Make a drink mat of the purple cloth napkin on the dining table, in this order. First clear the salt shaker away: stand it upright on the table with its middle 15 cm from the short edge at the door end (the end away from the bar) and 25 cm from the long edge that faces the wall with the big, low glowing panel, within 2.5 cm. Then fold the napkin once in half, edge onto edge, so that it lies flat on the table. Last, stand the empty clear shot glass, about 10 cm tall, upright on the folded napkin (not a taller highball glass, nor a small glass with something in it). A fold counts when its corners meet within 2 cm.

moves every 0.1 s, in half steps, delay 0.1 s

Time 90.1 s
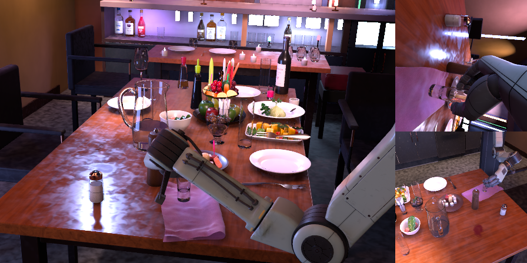C519 R492628546555558561426499568034t520529648i527581650m506582650r484577646e559619460

hold
hold
R503510501499500503500
R503520501
R503522501499500503500
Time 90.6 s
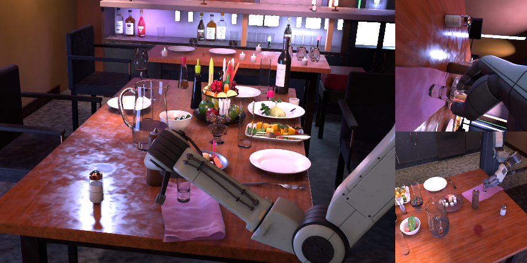C519 R492628546554558560426498568034t520529648i527581650m506582650r484577646e559619459

R501518502499500503500
R501514502
R500510500
hold
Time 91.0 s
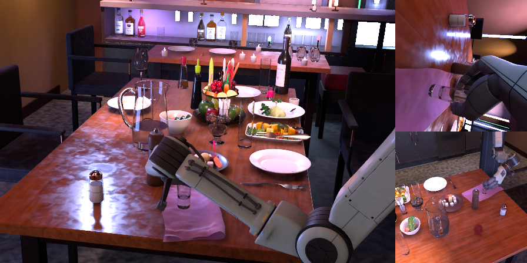C519 R492633547553560560426498568034t520529648i527581650m506582650r484577646e561620459

hold
hold
R500502500
R500504500t501513497i500491498m500496499
Rt500504499i500497499m500499499
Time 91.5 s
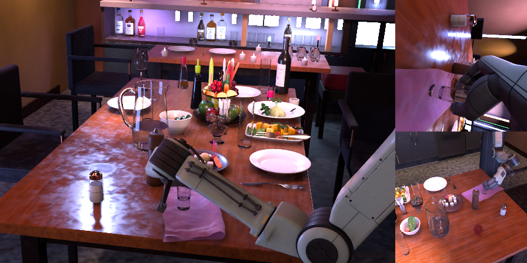C519 R492634547553560560426498568034t520529648i527581650m506582650r484577646e561620459

Rt500499500i500501500m500501500r500501500
hold
Ri500501500m500501500r500502500
Rt500499500i500501500m500501500
Rt500497500i500503500m500503500r500503500
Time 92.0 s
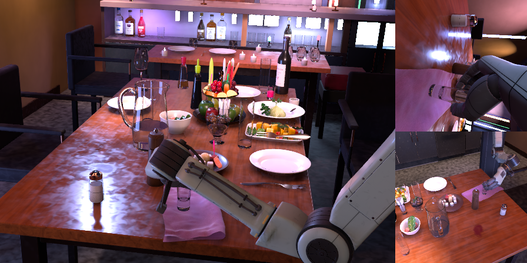C519 R492634547553560560426498568038t520527649i527583650m505584650r484579646e561620459

Rt500493500i500508500m500506500r500508500
Rt500491500i500510500m500509500r500512500
Rt500492500i500509500m500509500r500513500
Rr500510500
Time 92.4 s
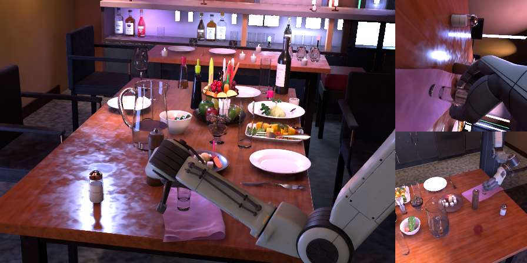C519 R492634547553560560426498568054t519519649i527592650m505592650r484589646e561620459

Rt500498500m500502500
hold
hold
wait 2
R493492492t500497500i500503500m500503500r500503500
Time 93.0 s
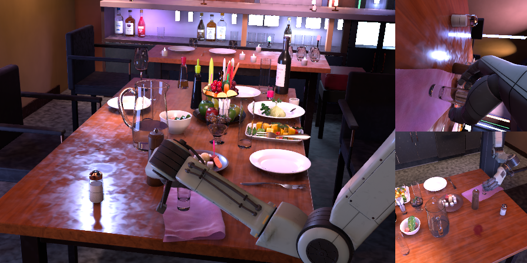C519 R492634547553560560426498568060t519516649i527595650m505596650r484597646e561620459

R486482484t500495500i500505500m500505500r500505500
R480472475498500501500t500496500
R476464470
R478450468495500504500
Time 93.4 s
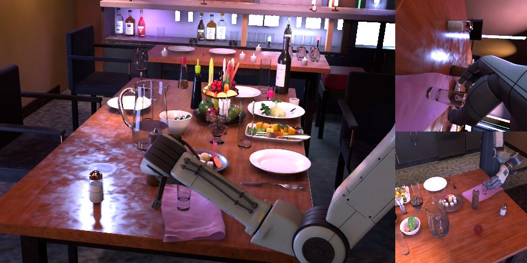C519 R489629543553560560426498567069t519512649i527600650m505600650r484601646e559619459

R483438470491500505500
R486428473488500509500
R491426476486500509500
R494442483489502506500
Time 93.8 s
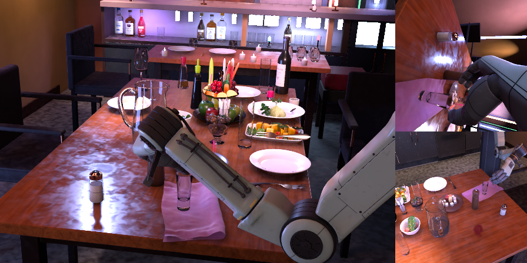C519 R485614535549568555426499567069t519512649i527600650m505601650r484601646e551614459

R497464491492502503500
R499484496496500501500
hold
hold
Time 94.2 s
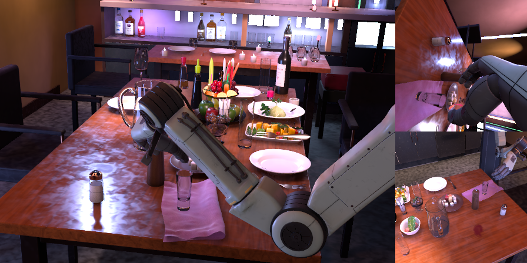C519 R484609534548571552426500567069t519512649i527600650m505601650r484601646e548612460

hold
R500500500
hold
hold
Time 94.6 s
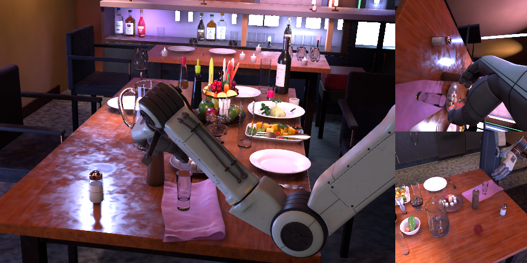C519 R484609534548571552426500567069t519512649i527600650m505601650r484601646e548613460

hold
hold
hold
hold
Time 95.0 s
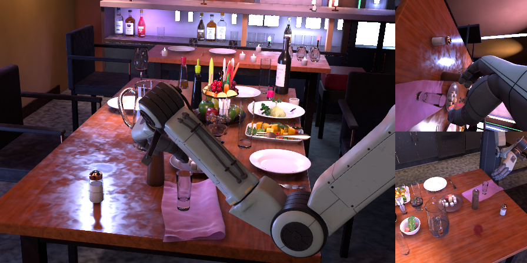C519 R484609534548571552426500567069t519512649i527600650m505601650r484601646e548613460

done
